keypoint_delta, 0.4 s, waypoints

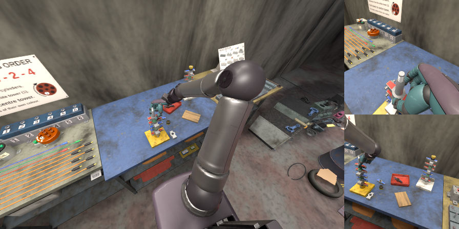R -109 558 483, -30 87 -40, -80 0 61, 13, tips 17 26 124, 16 65 126, 7 45 63, -10 43 56, -22 42 51. Base. Head -19 48. Camera 1639, 0 75 66, 100 0 0

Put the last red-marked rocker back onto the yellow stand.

R500502500507501494492501506t500492500i501508500m500500502r500499502l501499502 E500500
